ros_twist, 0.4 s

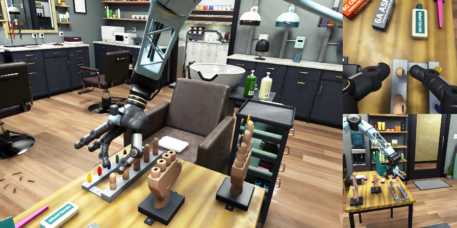R 800 70 111, -3 58 -82, 100 5 0, 30, tips 0 -28 176, 30 125 157, 0 26 178, -30 125 157. Base. Camera 377 466 493, 48 -80 -37, -85 -53 5

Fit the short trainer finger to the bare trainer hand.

twist: {linear: {x: 0.002, y: 0.003, z: -0.093}, angular: {x: 0.00, y: 0.00, z: 0.00}}
gripper: {position: 0.031}
thumb: {thumb_x: 0.000, thumb_y: 0.000, thumb_z: 0.000}
index: {index_x: 0.000, index_y: 0.000, index_z: 0.000}
middle: {middle_x: 0.000, middle_y: 0.000, middle_z: 0.000}
ring: {ring_x: 0.000, ring_y: 0.000, ring_z: 0.000}
cmd_vel: {linear: {x: 0.000, y: 0.000}, angular: {z: 0.000}}
